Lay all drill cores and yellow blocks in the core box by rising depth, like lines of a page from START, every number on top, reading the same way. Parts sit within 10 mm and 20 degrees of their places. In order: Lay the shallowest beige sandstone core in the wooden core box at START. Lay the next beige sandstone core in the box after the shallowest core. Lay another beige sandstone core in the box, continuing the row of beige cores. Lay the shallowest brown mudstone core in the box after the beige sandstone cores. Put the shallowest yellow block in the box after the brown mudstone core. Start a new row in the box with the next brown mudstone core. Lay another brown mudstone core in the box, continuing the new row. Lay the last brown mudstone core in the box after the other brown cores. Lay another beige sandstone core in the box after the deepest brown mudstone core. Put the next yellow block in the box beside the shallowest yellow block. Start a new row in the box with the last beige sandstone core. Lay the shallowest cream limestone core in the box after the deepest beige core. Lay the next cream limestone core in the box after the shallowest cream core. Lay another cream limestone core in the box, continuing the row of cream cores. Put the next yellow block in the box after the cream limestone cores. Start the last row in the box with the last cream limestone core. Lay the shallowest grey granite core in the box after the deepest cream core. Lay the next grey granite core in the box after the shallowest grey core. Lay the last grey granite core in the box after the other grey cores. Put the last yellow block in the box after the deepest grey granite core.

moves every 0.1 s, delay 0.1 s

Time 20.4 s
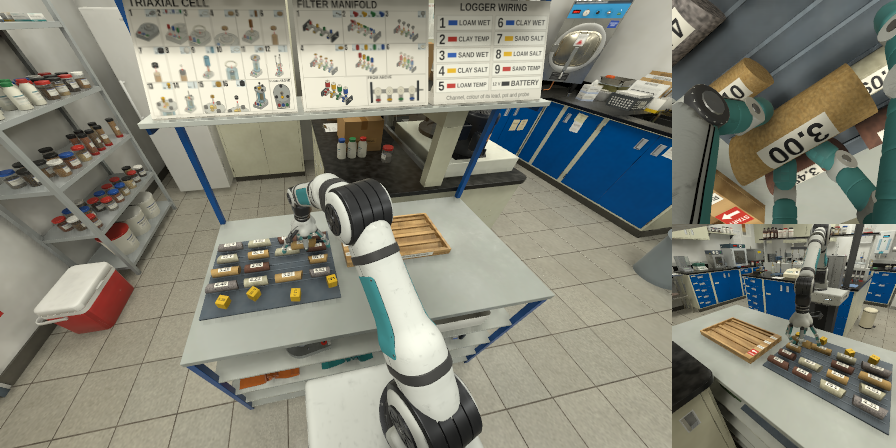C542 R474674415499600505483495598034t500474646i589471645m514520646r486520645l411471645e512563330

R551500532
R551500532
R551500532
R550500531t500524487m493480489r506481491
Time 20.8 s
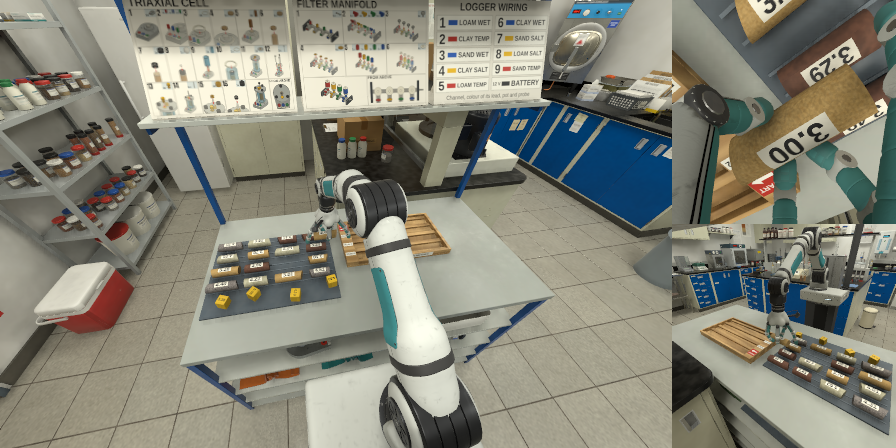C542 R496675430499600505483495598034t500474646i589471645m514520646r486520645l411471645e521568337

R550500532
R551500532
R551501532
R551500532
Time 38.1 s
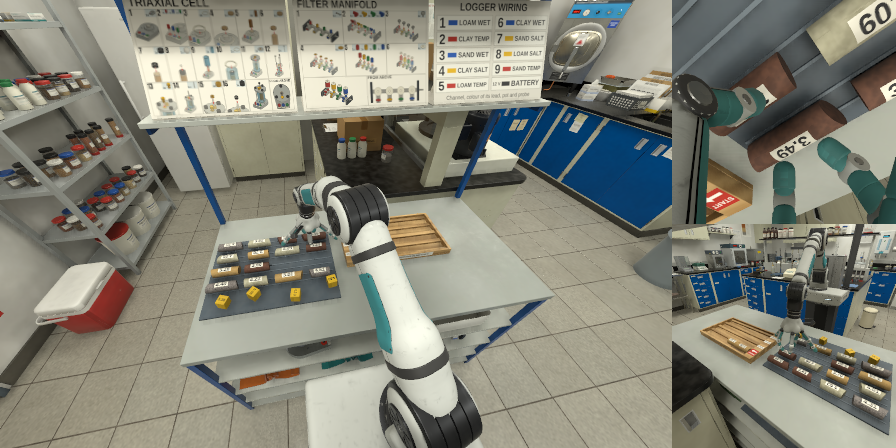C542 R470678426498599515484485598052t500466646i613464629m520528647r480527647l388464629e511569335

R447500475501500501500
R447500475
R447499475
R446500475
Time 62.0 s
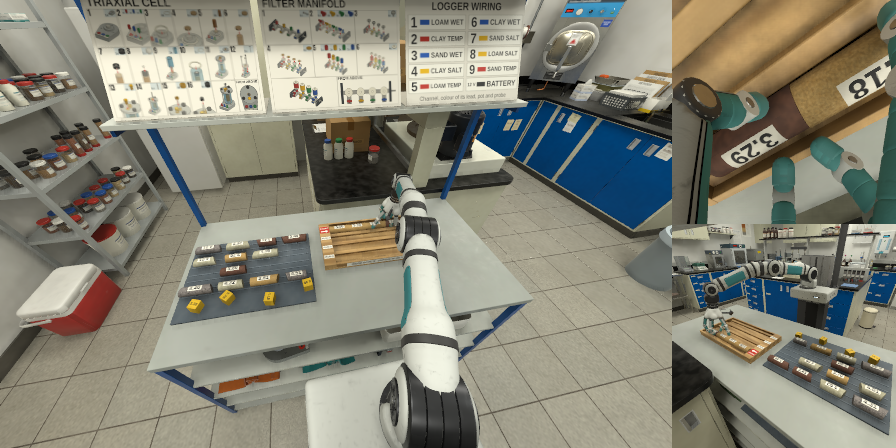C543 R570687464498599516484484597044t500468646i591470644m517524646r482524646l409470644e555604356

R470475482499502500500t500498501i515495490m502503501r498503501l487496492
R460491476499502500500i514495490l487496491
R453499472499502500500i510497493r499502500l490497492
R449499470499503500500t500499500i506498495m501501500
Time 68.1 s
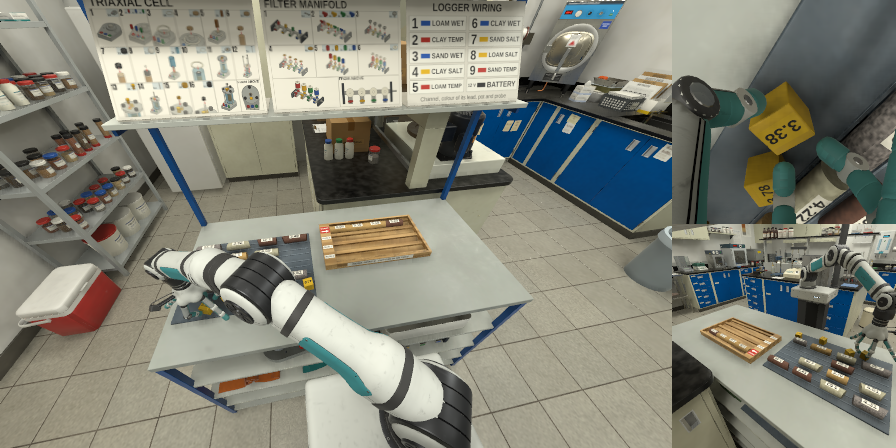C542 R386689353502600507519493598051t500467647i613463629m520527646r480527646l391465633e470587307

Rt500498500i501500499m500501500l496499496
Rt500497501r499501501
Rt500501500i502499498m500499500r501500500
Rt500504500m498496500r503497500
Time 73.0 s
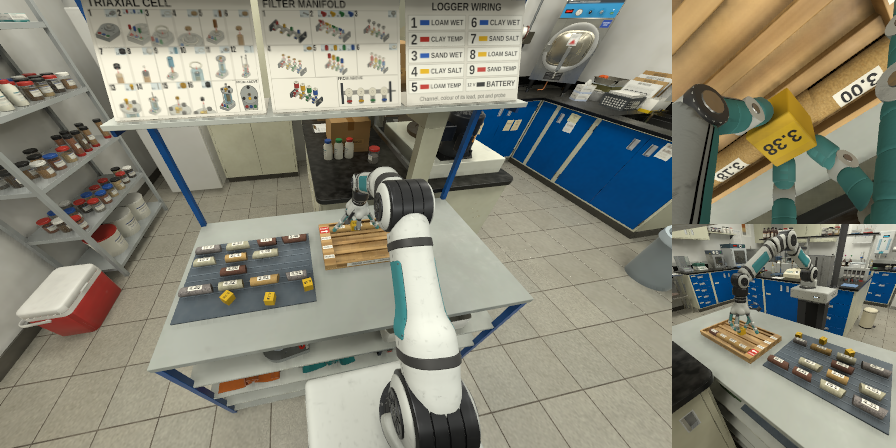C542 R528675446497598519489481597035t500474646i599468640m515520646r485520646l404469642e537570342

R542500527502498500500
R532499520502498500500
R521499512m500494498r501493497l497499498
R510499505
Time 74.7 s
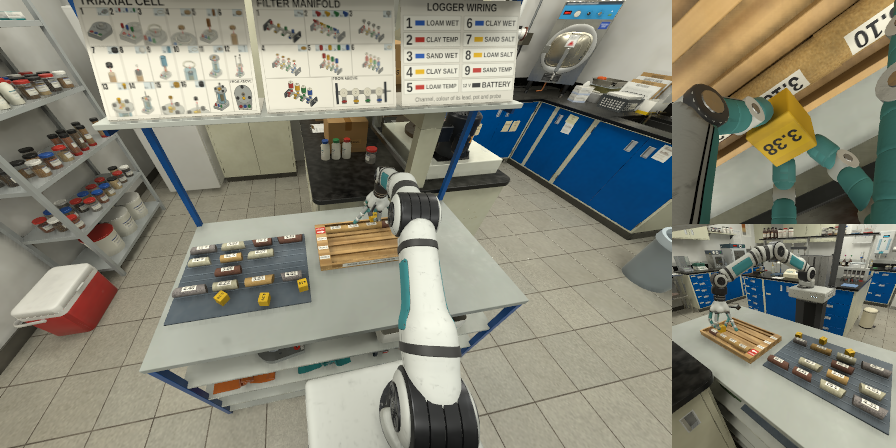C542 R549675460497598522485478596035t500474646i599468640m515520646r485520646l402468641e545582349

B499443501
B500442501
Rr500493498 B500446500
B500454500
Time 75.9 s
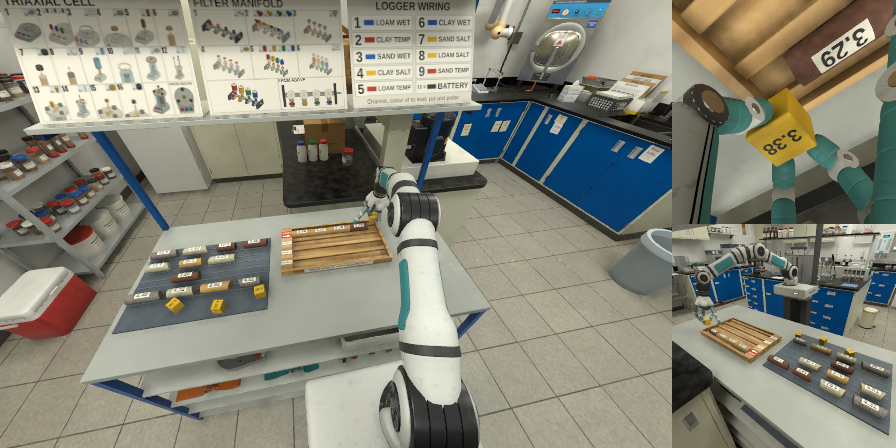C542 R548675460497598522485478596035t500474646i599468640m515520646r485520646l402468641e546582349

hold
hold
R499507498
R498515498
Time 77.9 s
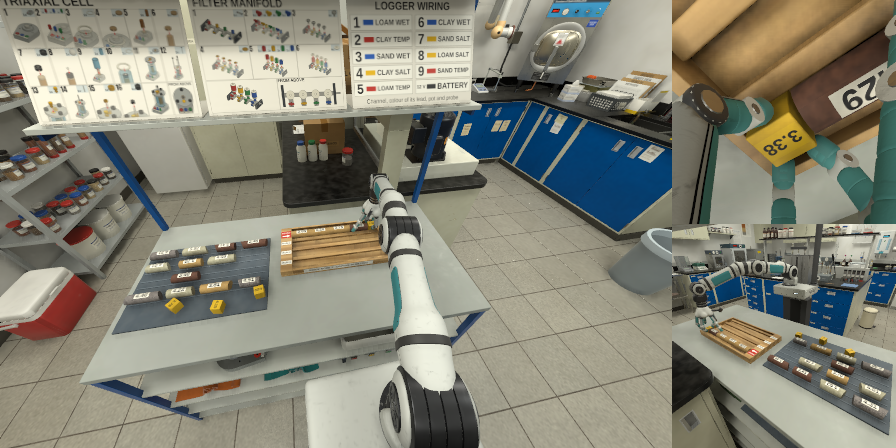C543 R547690460499600506483494598035t500474646i599468640m515520646r485520646l402468641e545606357

hold
hold
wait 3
R501499498
hold
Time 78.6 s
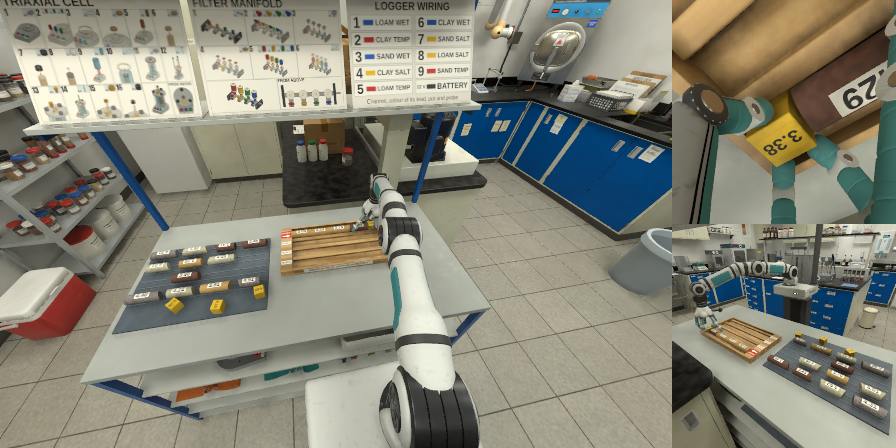C542 R547690461499600505483495598035t500474646i599468640m515520646r485520646l402468641e545607357

hold
Rt500507497m500496499r500495499
R501498498t500502499m500498500r500498500l499500500
Rt500499500m501500500r499500500
R500497499r499500500
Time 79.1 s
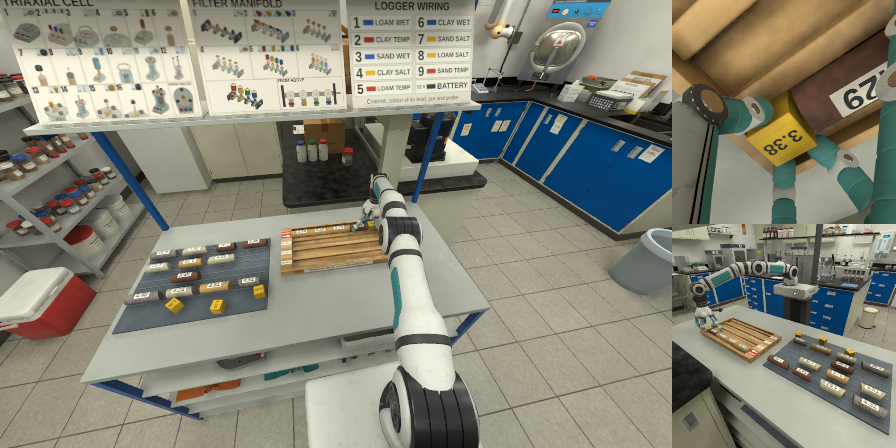C542 R547690461499600505483495598036t500474646i599468640m515521646r485521647l402468641e545607357

R500497499m501501500r499501500
R500495498t500500499r498501500l501500501
R501489498t500497500m502503500r497503500l500500501
R499480498500499500500t500496500
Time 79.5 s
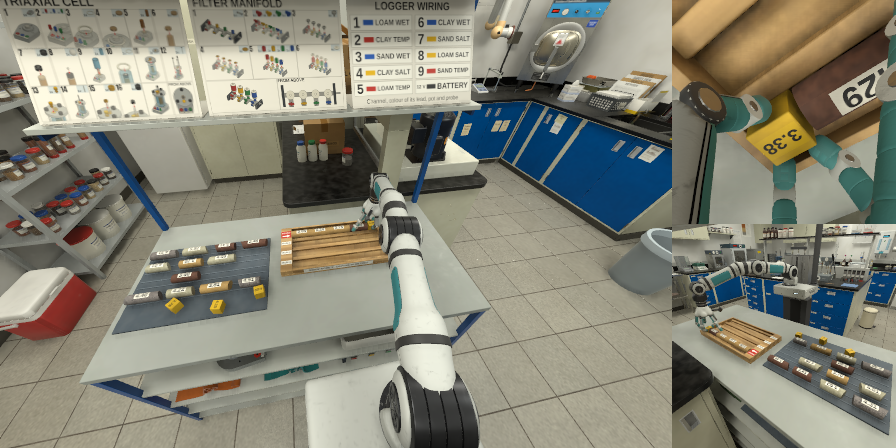C543 R547690460499600505483495598039t500472646i599468640m516522646r484522647l402468641e545606357

R493470497500493500500t500497500i502499499l499499499
R484466495500484499500t500499500i506498495m501502500r499502500l494498496
R472476491500472498500t500497500i505498496m503503500r498503500l488496491
R462491488499462498500i510497492m502503500r498503500l491497493
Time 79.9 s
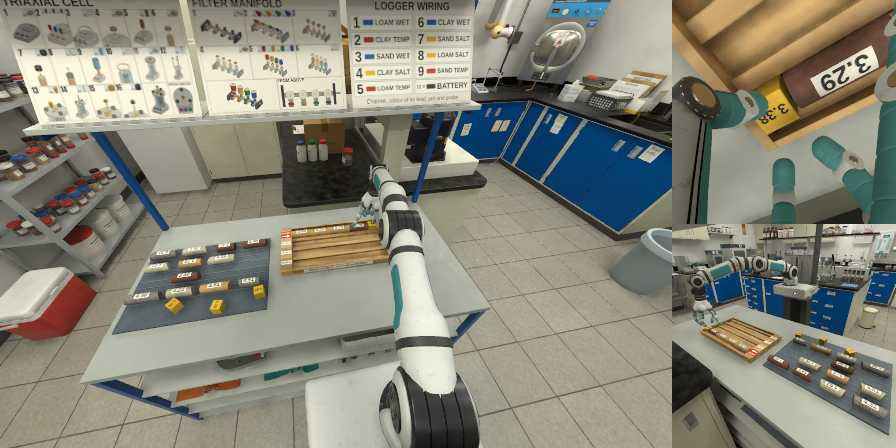C542 R544678460499600505472495596045t500468646i600468640m518524646r482525647l402468641e543599355

R458500488499458498500i510497492
R458501488500457498500i507498494l496499497
R459501488500457498500i504499497m501501500l495499496
R459500488499457499500i504498496
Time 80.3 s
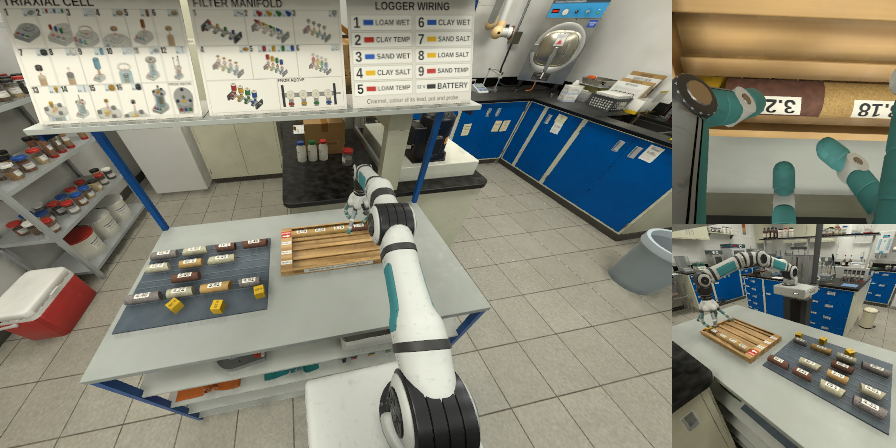C543 R526677455500600504421497561052t500466646i609465633m520527646r480527647l395466636e535592353

R459501488499457499500l496499497
R459501488500457499500l496498496
R459501488500458499500
R459501488499458499500l496499496
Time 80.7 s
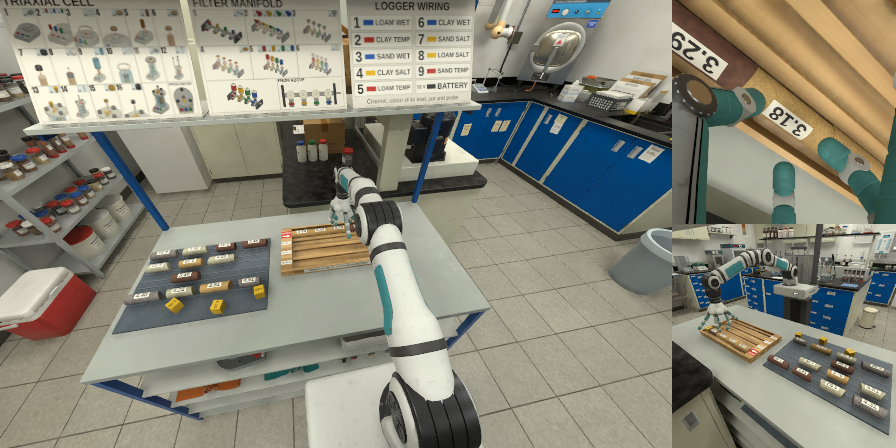C542 R508677451500600503400500500053t500466646i611464631m520528646r480528647l391465632e527590351

R459501488499457499500
R459501489500457499500l497499497
R460501488499457500500l497499497
R460501488499457500500
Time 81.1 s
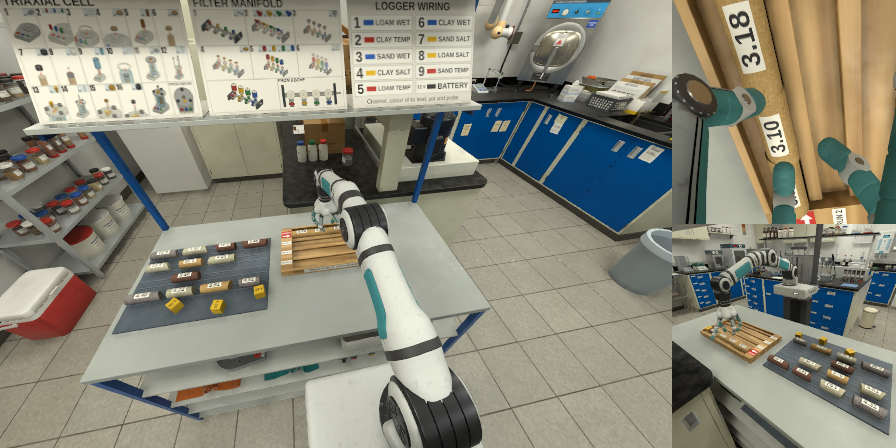C542 R489678446500600502421501439053t500466646i611464631m520528646r480528647l389464631e518591350

R459501488500457500500l497499497
R460501488500458500500
R464502489499462500500
R468502491499466500500
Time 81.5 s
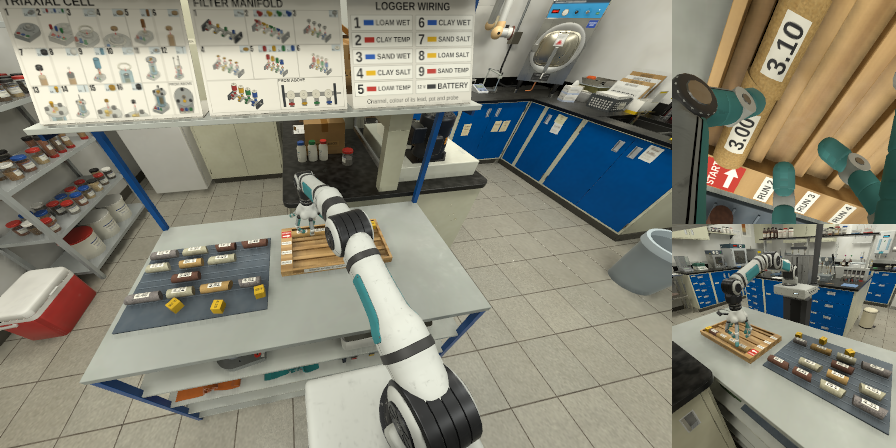C542 R470679441500600501475501403053t500466646i611464631m520528646r480528647l389464631e509596348

R477503493500475500500
R486502494500484501500
R495499497500492501500
R499499498
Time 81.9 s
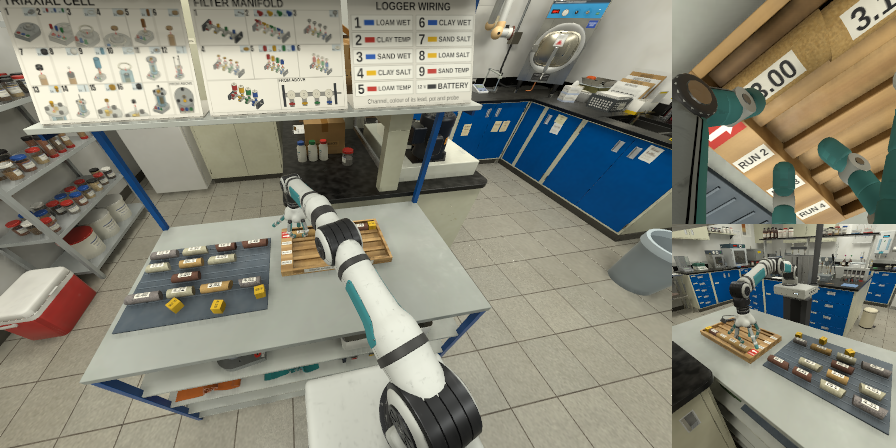C542 R459681438500600500515500401053t500466646i611464631m520528646r480528647l388464630e504602348

hold
hold
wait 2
R502498499
R503498499
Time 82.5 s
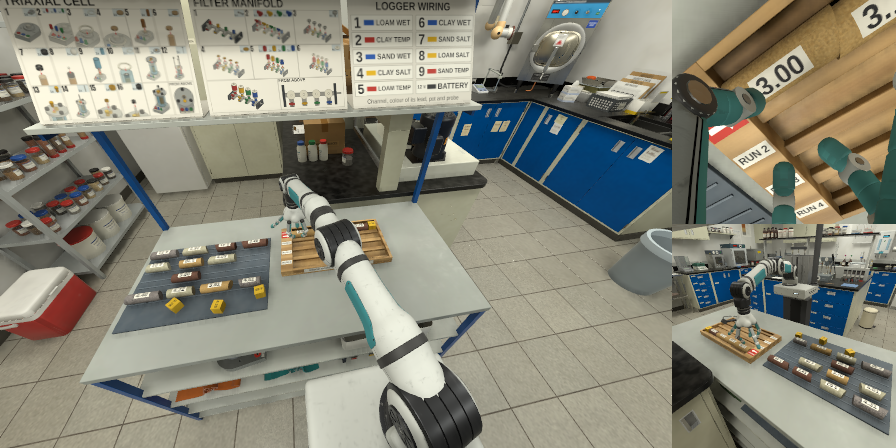C542 R459681438500600500517500401053t500466646i611464631m520528646r480528647l388464630e504603348

hold
hold
hold
B500502500
B500509500
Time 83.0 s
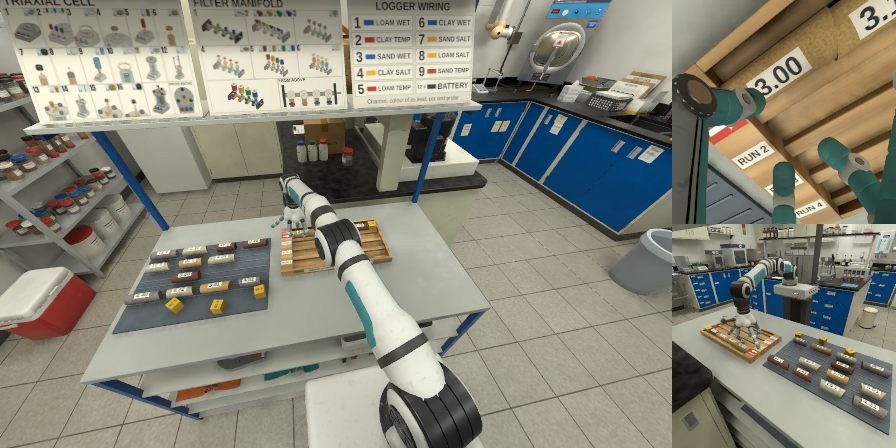C542 R459681438500600500517500401053t500466646i611464631m520528646r480528647l388464630e504603348

B500519500
B500529500
B501538499
B501545499
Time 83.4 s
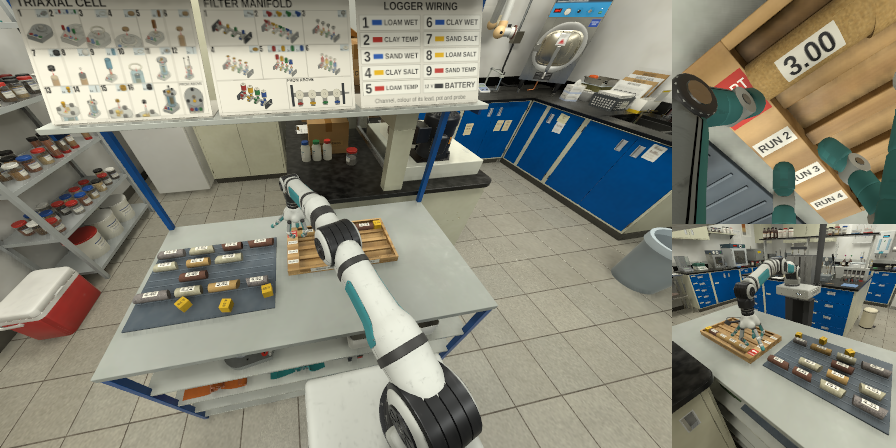C542 R458681438500600500517500401053t500466646i611464631m520528646r480528647l388464630e505603348

R500499499 B501551500
B500556500
B500560500
B501563500
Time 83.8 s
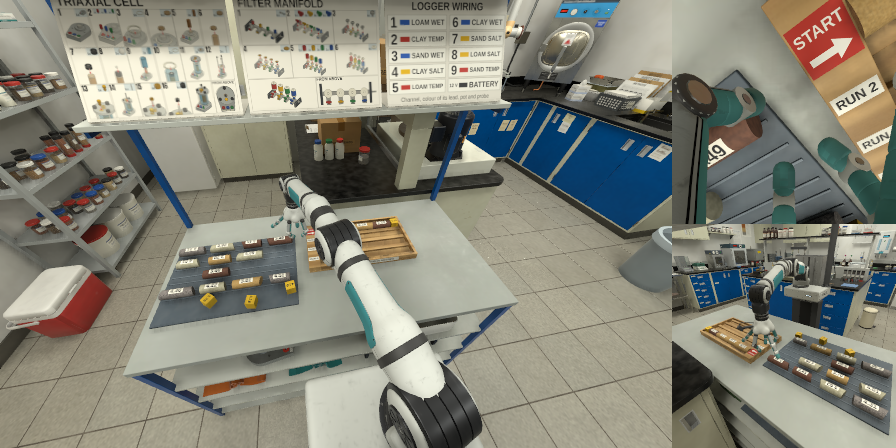C543 R459681438500600500517500401053t500466646i611464631m520528646r480528647l388464630e507603348

B501564499
B501562499
B501559500
B501556500
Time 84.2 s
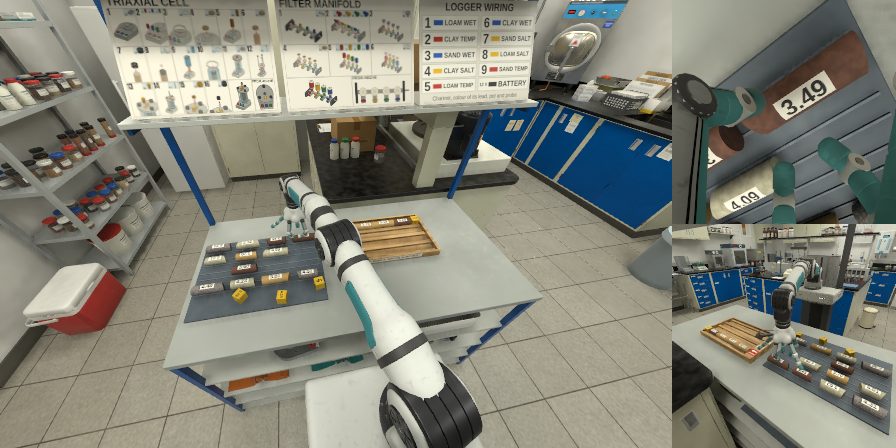C542 R459681438500600500517500401053t500466646i611464631m520528646r480528647l388464630e508603348

B500550500
B500543500
B500535500
B500526499
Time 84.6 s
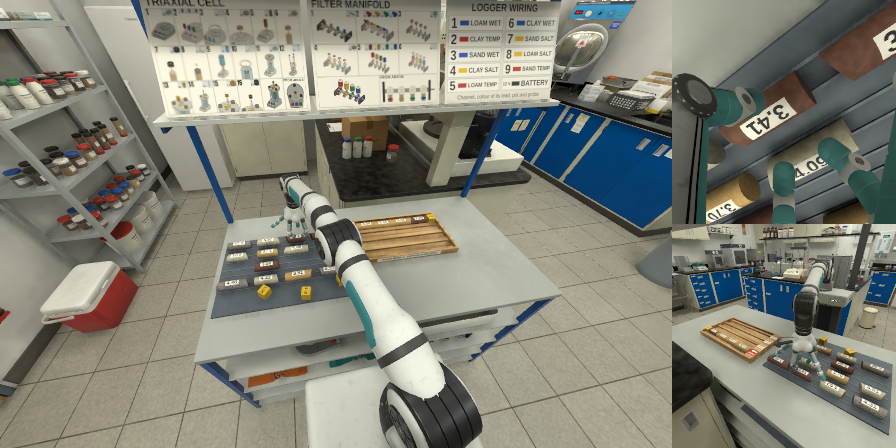C542 R460680439500600500517500401053t500466646i611464631m520528646r480528647l388464630e507602348

B500517500
hold
hold
hold
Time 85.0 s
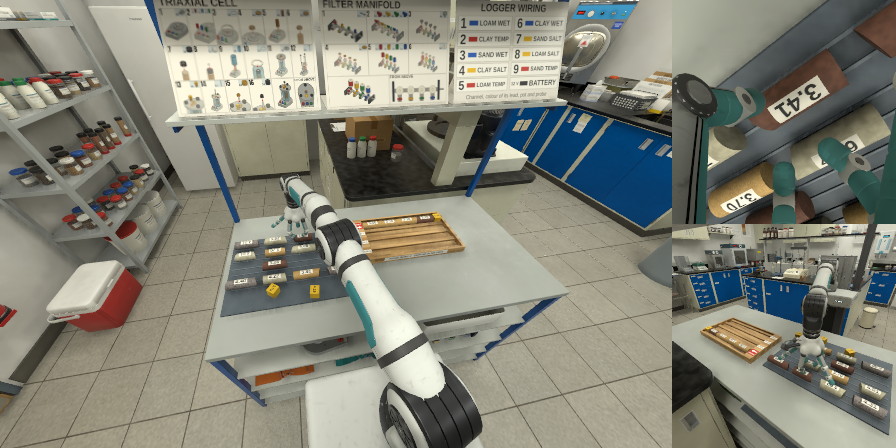C542 R460681439500600500517500401053t500466646i611464631m520528646r480528647l388464630e505602348

hold
hold
hold
hold
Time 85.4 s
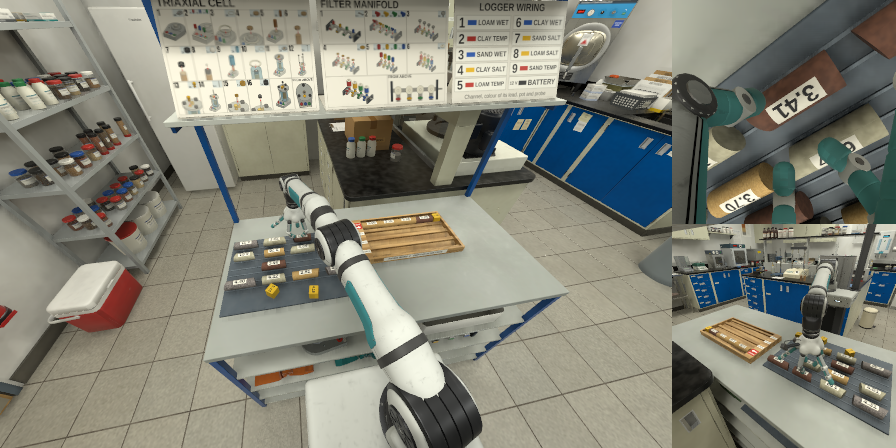C542 R459681438500600500517500401053t500466646i611464631m520528646r480528647l388464630e504603348

hold
R504505499
R505513499
R504518499
R503519499m499499500r501499500l499499499
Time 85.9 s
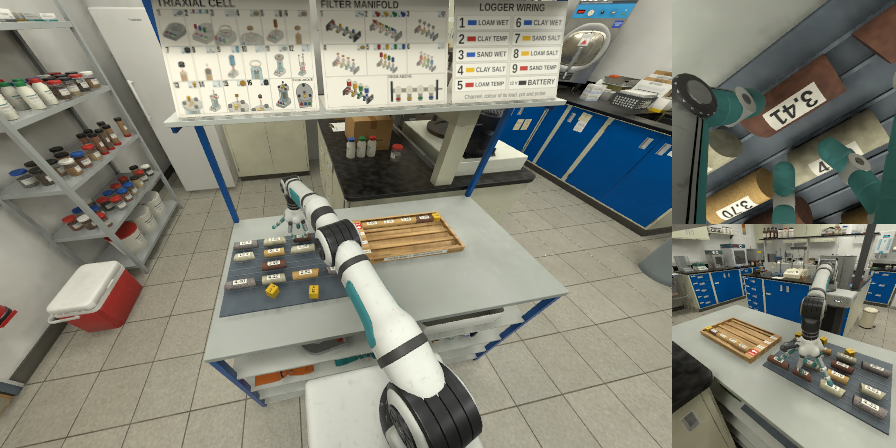C542 R460684438500600500517500401053t500466646i611464631m520528646r480528647l388464630e504603348

R502518499t500501500i502500498r502498499
R502514499t500507498i500501500m496495498r504494498l501500501
R501507499t500501500i502500498m499499500r500499500l499500499
Rt500503499i502499498m497497499r502497499l500501500
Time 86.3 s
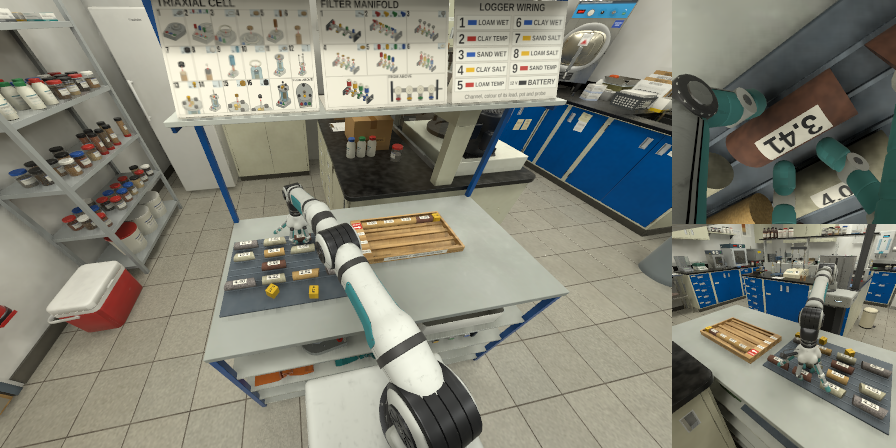C542 R460692439500600500517500401048t500468646i610464632m519526646r482525646l388463630e504607349

Rt500498501i504498496m501502501r498502501l499500499
Rt500499501m500500501r500500501
Rt500502501i503499497m499498501r502498501
Rm498496500r503497500
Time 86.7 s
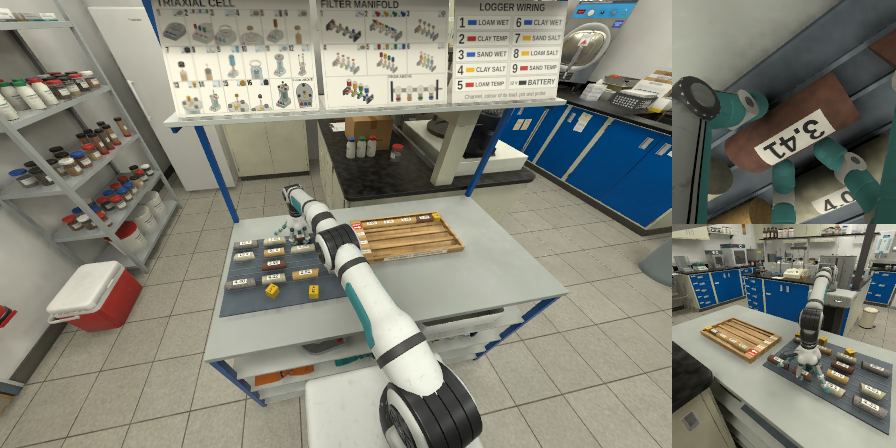C542 R460692439500600500517500401046t500468646i611464631m518526646r482525647l390464632e504608349

Rt500504500m497496500r503496500
Rt500504500m497496500r503496500
Rt500504500m497496500r501498500
Rt500501499m499499499
Rt500509496i501500499m495493496r506492496l499500499
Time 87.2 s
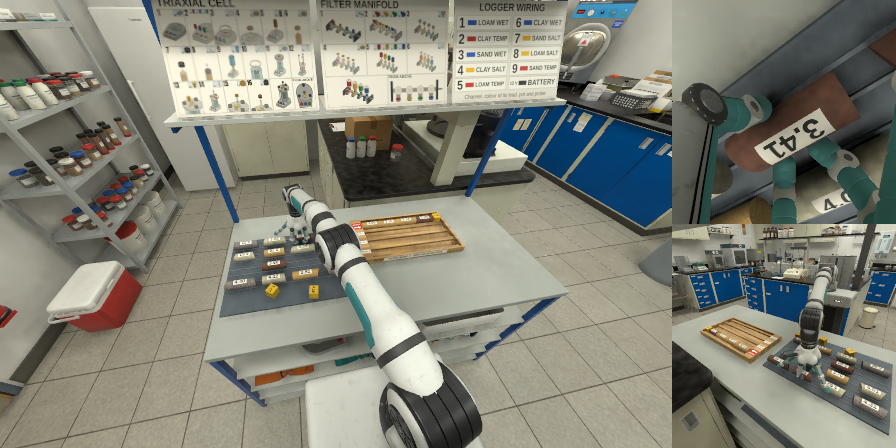C542 R460692439500600500517500401038t500472647i610464631m515521647r484522647l390464632e504608349

Rt500518491i498501502m491486492r511485491l502500502
Rt500524487i495502504m488482489r513481488l505501504
Ri494502505r510482489l506502505
Rt500524487i494502505l506502505
Ri494502505m491483491r508482490l506502504
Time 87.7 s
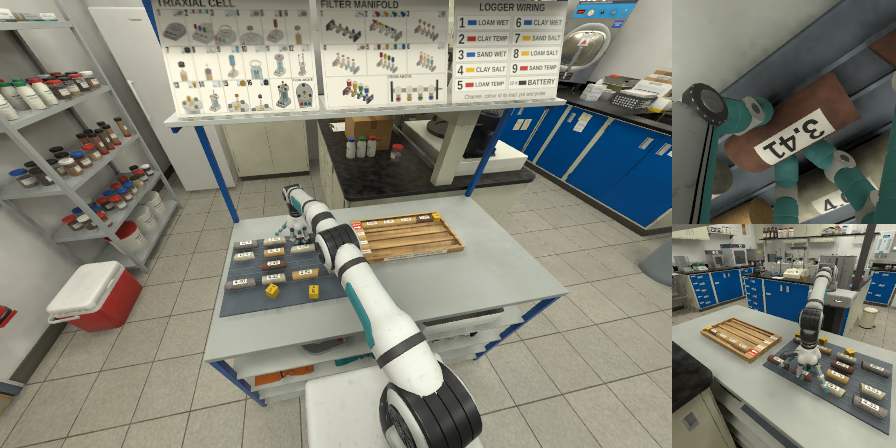C542 R460692439500600500517500401032t500474646i606466636m512520645r488520646l394465635e504608349

Ri496501503m492483491
hold
R502497499m493482490r508481490l505502503
R502489499r507481490l506502504
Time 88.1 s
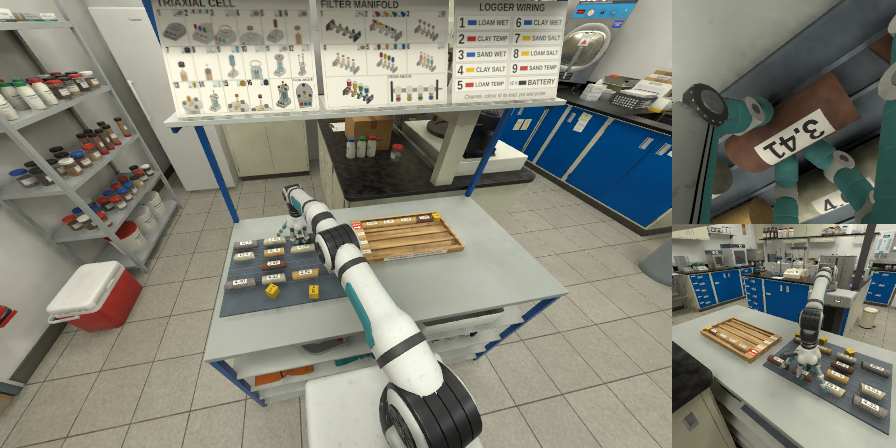C542 R460692439500600500517500401032t500474646i600467640m512520646r488520646l400468640e504608349

R502478499
R503463499500502500500t500524486m493482490l504501502
R508454499500506500500
R525463501500521500500
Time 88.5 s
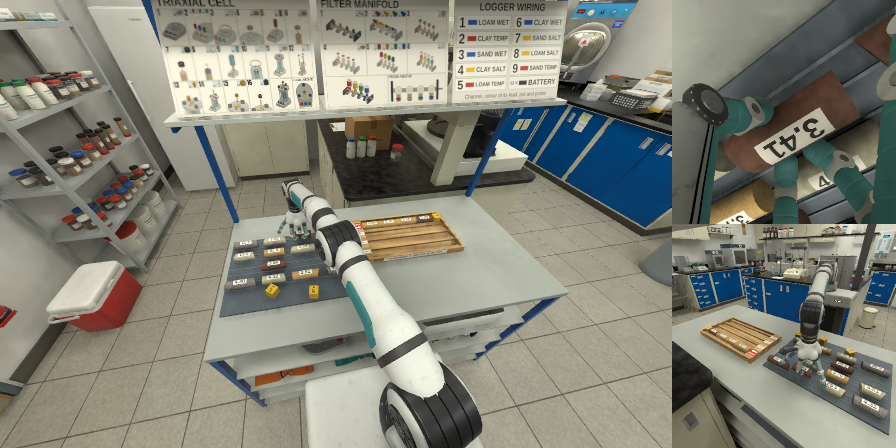C543 R461684438500600500516500401032t500474646i600467640m512519646r488519646l406470643e505603348

R543480503500536500500i499500500m494482490r506480489l502501501
R551492505500543500500
R551497505500544500500
R551500505500544500500i496502502m495481490r505480490l502501501
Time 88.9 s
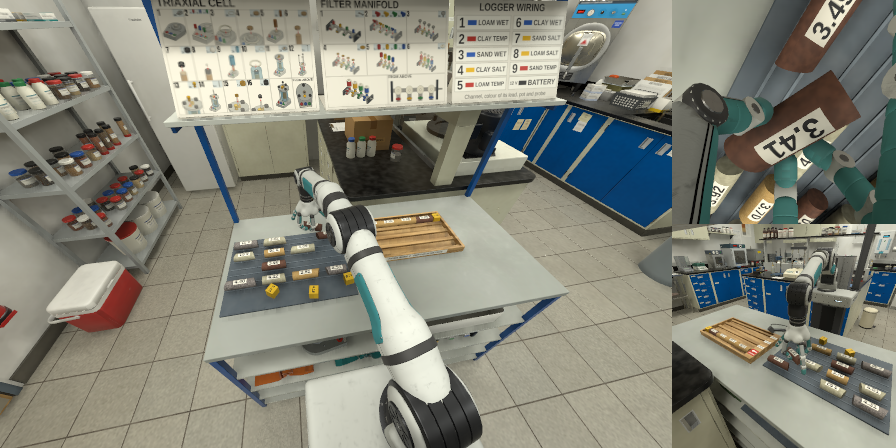C542 R476674440500600500469500405032t500474646i599468640m512519645r488519646l409470644e512589347

R551500505500544500500i494502503
R551500505500544500500
R551500505500544499500i494502503
R551500504500545499500
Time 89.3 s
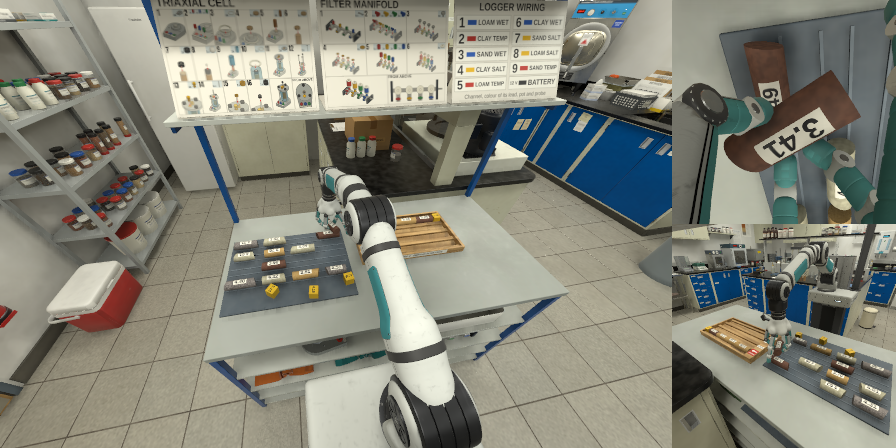C542 R498675443499600500416500445032t500474646i594469643m512519645r488519646l410471645e523583347

R551500505500545500500
R551499505500544500500i498501501m496481490r504480490
R551500505500544500500
R551500505500544500500
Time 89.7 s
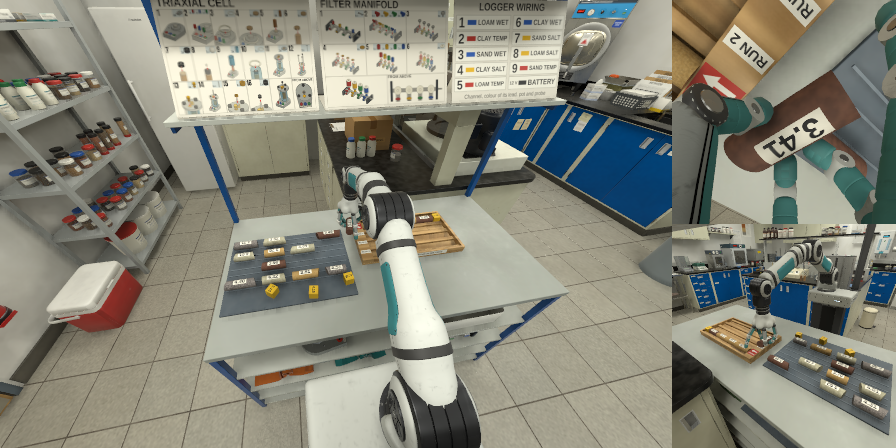C542 R520675445500600500401500511032t500474646i590471645m512519645r487519646l410471645e532581348

R551501505500544499500
R551500505500544499500m497481491
R550500505500544500500
R546502504500541500500
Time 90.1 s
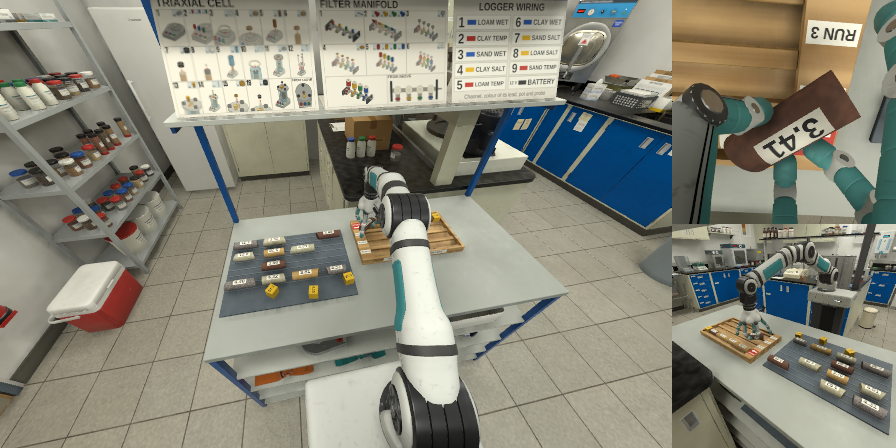C542 R542676448500600500430500571032t500474646i589471645m512519645r487519646l410471645e542583350

R540503503500536500500m498481491r503480490
R530503503500526500500
R519503501500517500500
R509501500500508499500
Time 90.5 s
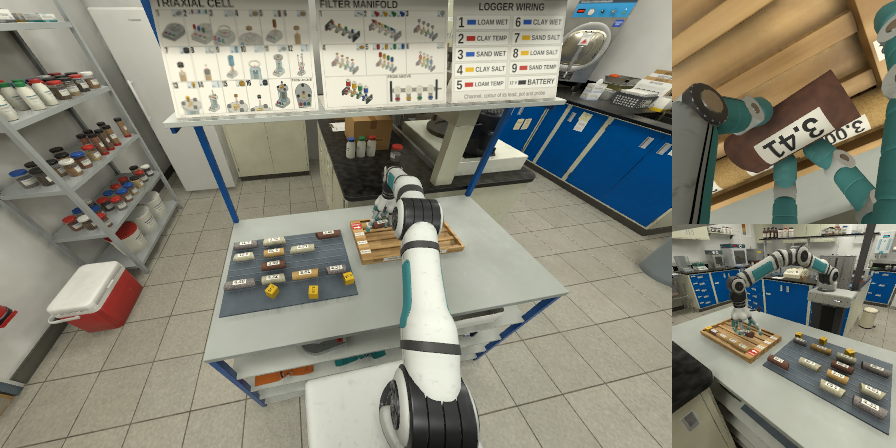C542 R560678450500600500476500597032t500474646i589471645m513519645r487519646l410471645e550589352

Rr502480491
R500498499501500500500
hold
R500498498500500500500
